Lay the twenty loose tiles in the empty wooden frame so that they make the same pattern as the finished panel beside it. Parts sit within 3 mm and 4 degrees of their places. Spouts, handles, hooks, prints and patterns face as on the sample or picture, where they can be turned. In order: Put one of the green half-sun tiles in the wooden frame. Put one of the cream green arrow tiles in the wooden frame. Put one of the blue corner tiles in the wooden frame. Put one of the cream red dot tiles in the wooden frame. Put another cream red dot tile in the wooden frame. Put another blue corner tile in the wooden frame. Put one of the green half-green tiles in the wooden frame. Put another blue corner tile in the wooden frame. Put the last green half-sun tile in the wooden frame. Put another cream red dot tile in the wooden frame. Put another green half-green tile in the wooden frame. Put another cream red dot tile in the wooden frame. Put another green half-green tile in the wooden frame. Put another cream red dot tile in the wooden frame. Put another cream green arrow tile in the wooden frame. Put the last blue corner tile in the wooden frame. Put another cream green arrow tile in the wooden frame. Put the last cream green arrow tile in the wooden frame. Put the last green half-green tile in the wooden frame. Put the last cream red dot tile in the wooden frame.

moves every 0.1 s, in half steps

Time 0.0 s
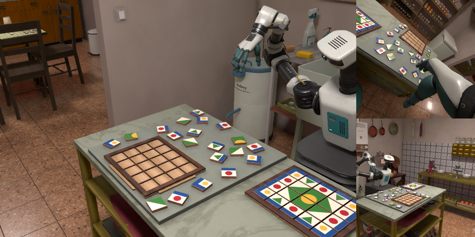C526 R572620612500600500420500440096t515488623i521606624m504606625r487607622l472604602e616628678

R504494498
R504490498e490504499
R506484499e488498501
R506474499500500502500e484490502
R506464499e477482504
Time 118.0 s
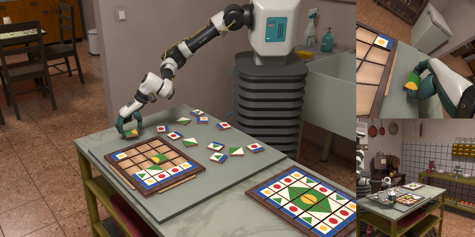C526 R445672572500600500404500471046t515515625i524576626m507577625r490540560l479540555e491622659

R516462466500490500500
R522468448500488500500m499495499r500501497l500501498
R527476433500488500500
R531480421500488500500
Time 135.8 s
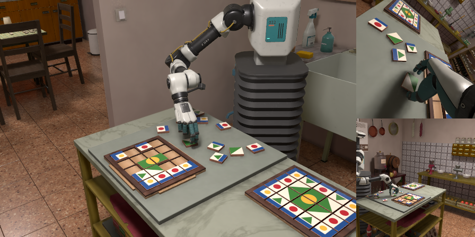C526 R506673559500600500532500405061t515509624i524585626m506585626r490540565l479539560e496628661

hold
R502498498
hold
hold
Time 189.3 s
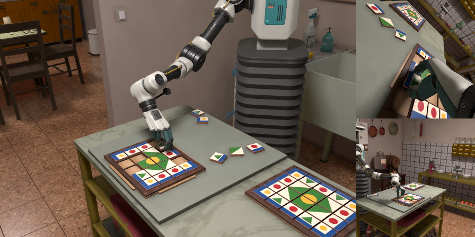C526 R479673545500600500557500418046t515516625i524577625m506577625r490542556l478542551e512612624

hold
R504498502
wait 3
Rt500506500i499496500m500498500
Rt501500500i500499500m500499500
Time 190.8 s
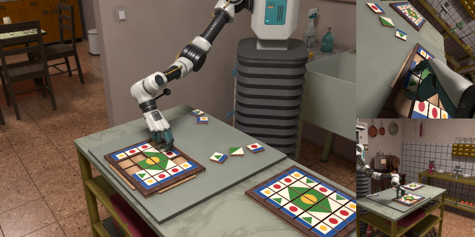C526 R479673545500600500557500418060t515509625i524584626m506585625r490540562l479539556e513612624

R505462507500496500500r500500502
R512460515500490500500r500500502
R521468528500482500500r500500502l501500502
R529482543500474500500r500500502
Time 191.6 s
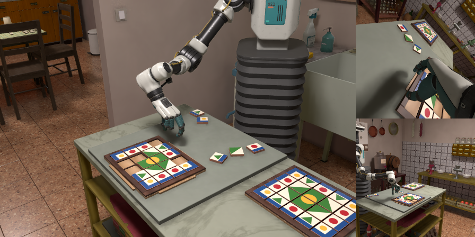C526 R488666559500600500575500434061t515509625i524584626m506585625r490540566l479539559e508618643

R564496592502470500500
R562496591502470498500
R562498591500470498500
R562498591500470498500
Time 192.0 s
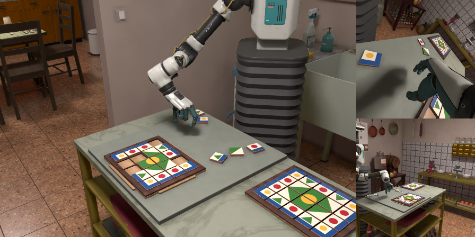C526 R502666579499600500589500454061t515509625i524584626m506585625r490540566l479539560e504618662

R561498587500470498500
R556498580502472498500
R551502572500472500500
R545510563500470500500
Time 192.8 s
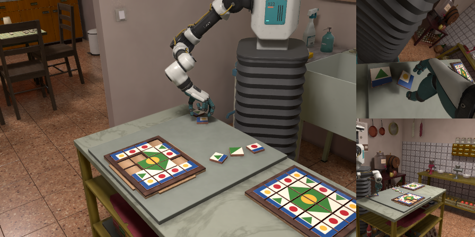C526 R519670605500600500600500491061t515509625i524584626m506585625r490540566l479539560e502613681

R513514513500488500500
R507510509
R506504505500498500500
R504500502500498500500
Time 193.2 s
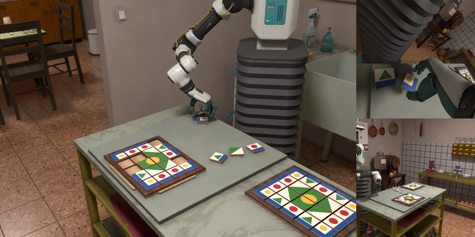C526 R521672607500600500600500496061t515509625i524584626m506585625r490540566l479539560e504615682

hold
hold
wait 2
R500500496
hold
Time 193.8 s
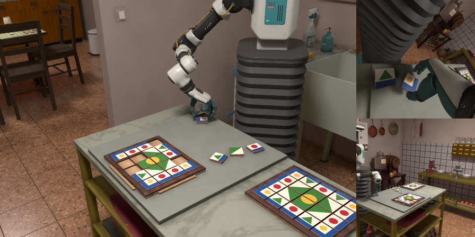C526 R521673607500600500600500497061t515509625i524584626m506585625r490540566l479539560e505615682

hold
hold
R502504498
R502512498
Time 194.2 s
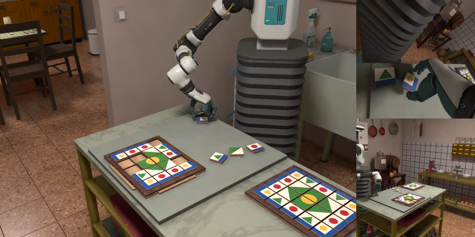C526 R521674607500600500600500497061t515509625i524584626m506585625r490540566l479539560e505616682

R502518498
R502518498
R502516498
R502510498
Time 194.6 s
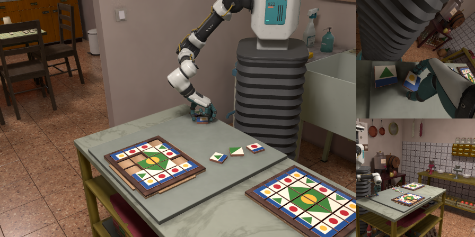C526 R521677607500600500600500497061t515509625i524584626m506585625r490540566l479539560e509619681

hold
R502500500
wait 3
Rt500510500i500495500m500495500
R502498498
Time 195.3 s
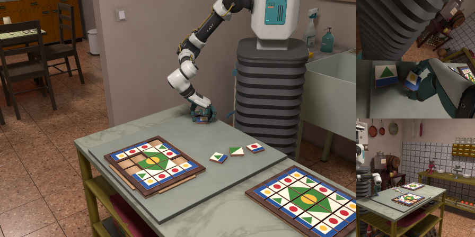C526 R521678607500600500600500497057t515511625i524583626m506583625r490540566l479539560e509620681

Rt500504500i500495500m500495500
Rt500503500i500495500m500495500
Rt500500499i500499500m500499500
Rt500505499i500499500m500499500r500500499l500500499
Rt500510498i499497499m500497499r500500497l500500497
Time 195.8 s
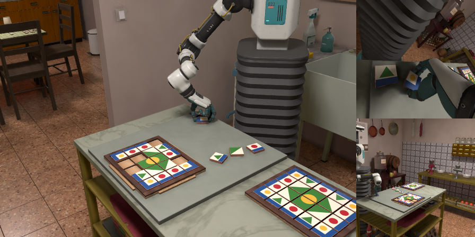C526 R521678607500600500600500497048t515515624i524579626m506579625r490540566l479539559e509620681

Rt501512499i499495500m500496499l501500497
R500490498m500495499r500500497l501501497
R502474498t501511499i500493500m500494499r500500497l501501498
R500462498502506500500i500493499m500493499r500500497l500500498
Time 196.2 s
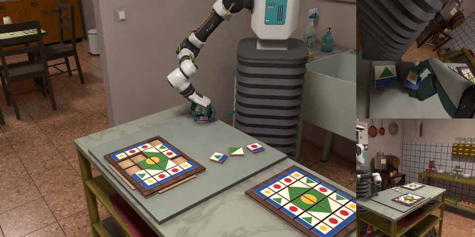C526 R521677607500600500600500497046t515517624i524579626m506579625r490540562l479540556e508618681

R496458496502516500500r500500497l500500498
R491460489500528500500t500512498r500500497l500500498
R486466482500536500500
R480472478500540500500r500501498l500501498
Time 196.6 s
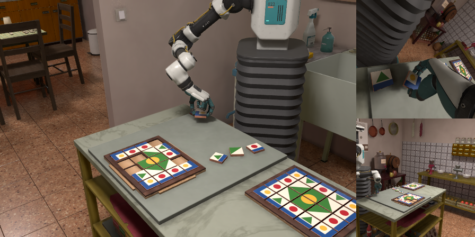C526 R519669605500600500598500480046t515517624i524578626m506578625r490540558l479540553e499608684

R477478471500542500500
R473484467500542500500
R471492467500542500500t501512498r499501499l500501499
R469498466498542500500
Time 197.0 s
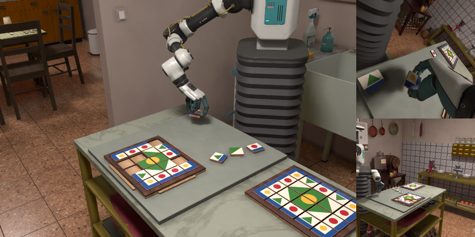C526 R513666599500600501588500453046t515517624i524578626m506578625r490541557l478541551e494600685

R468498464498542502500
R468498464500542500500r500502499
R468498464500542500500
R470498465500542500500
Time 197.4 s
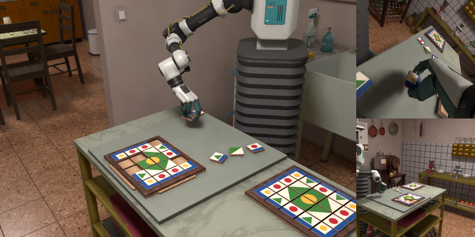C526 R506666592501600500571500429046t515517624i524578626m506578625r490543556l478542551e493600685

R470496465500540502500
R470498465500542502500
R470498465500542502500
R470498465500542502500
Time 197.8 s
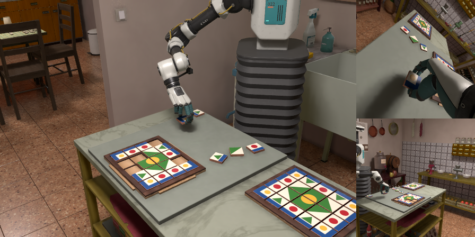C526 R500666585500600500548500412046t515517624i524578626m506578625r490543556l478542551e497605683

R470496465500542502500
R468498464500542500500
R470498465500542500500
R469498466500540502500
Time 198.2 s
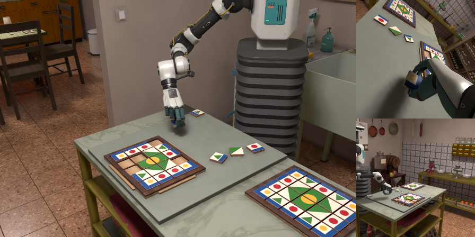C526 R493666578501600501520500402046t515517624i524578626m506578625r490543556l478542551e502613680

R470496465500542502500
R469498466500542502500
R470496465500542500500t502512498
R469498466500542500500
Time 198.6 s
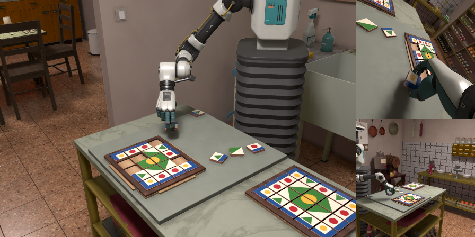C526 R486666572501600500491500400046t515517624i524578626m506578625r490543556l478542551e509621673

R470496465500542502500
R469498466500542502500
R469496466500540502500
R469496466500542502500
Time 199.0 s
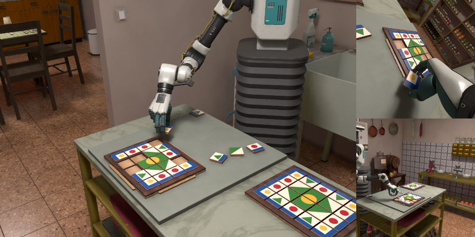C526 R479666565501600500463500407046t516517624i524578626m506578625r490543556l478542551e515626662

R471496469500542502500
R475500471500542502500
R479504476500542500500
R484508480500540500500
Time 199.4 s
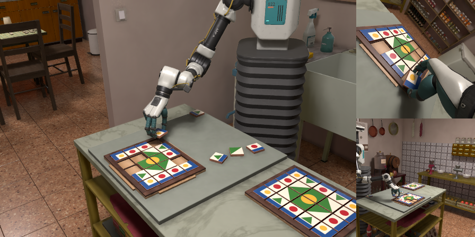C526 R474667559501600500438500422046t516517624i524578626m506578625r490543556l478542551e521629651

R488514485500536502500
R491518489500530502500
R493516493500524502500
R496510496500516500500
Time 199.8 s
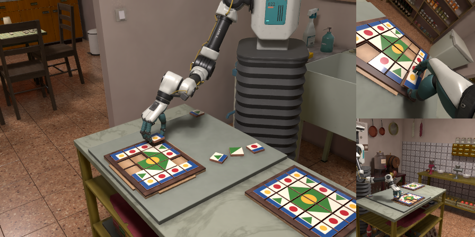C526 R471670556500600500422500437046t516517624i524578626m506578625r490543556l478542551e526630644

R498506498500510500500
R500502498
R500500500
hold
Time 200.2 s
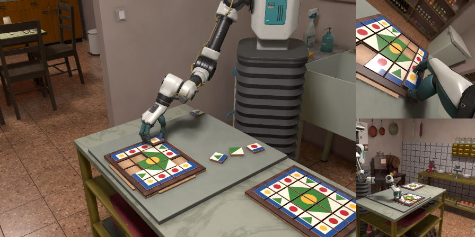C526 R471672556500600500419500441046t516517624i524578626m506578625r490543556l478542551e527630642

Rt500512498
hold
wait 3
R504494502
hold
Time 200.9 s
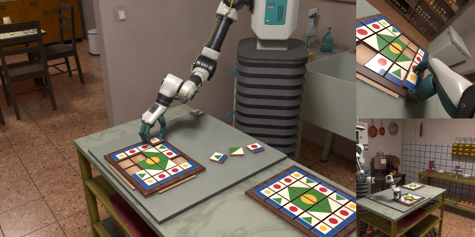C526 R471672556500600500419500441046t516517624i524578626m506578625r490543556l478542551e527630642

hold
R502496502
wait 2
R504500502
R504502502
